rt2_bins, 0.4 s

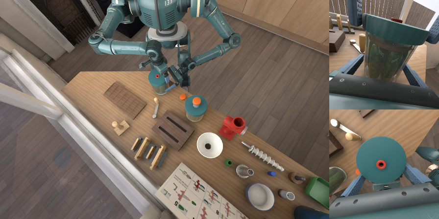R 417 16 141, -1 1 -100, -79 -62 0, 110. L 426 8 50, 53 -82 -22, -84 -54 0, 110. Base. Camera 905 170 885, -33 -15 -93, -7 99 -14

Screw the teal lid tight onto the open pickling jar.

0 128 130 156 125 126 127 0 113 149 135 128 128 130 0 128 128 128
